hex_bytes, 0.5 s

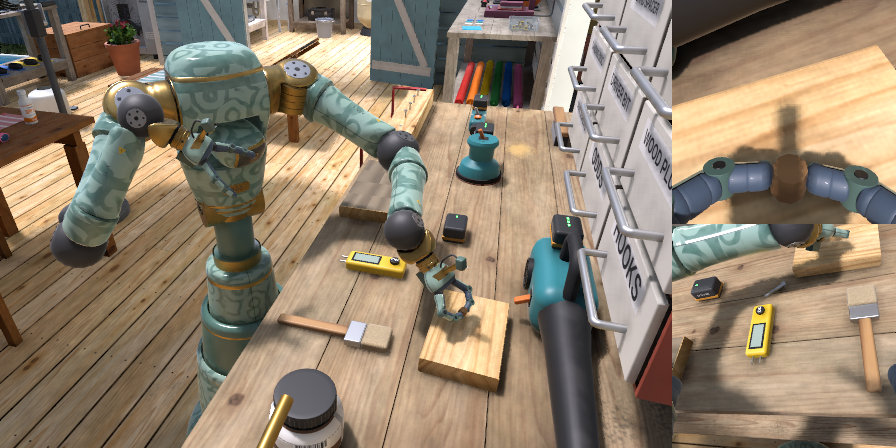R -161 346 727, 82 58 1, -18 27 -95, 83, tips 0 -50 96, 0 49 97. L 205 549 604, 57 67 -47, -68 7 -73, 10, tips 0 12 84, 0 -8 84. Camera 607, -1 52 85, 100 2 0

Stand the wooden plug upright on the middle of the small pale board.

8008008008008008000008008008008008008007EF81589B85DA3A6A7FFF800800800800800800
